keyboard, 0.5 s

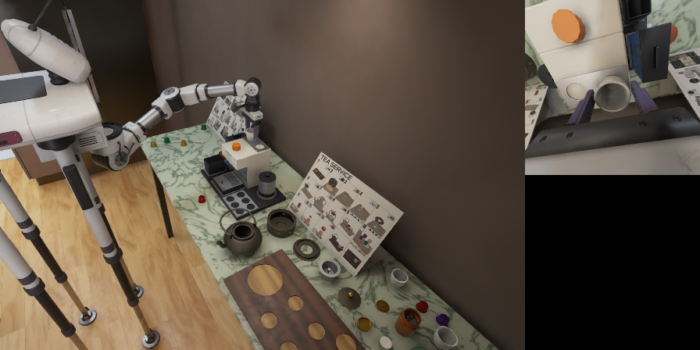R -21 710 1217, 0 100 0, -54 0 84, 63. Base. Camera 964, 3 62 78, 100 -4 0

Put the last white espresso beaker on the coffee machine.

> d5 r47 s17 l1 z9
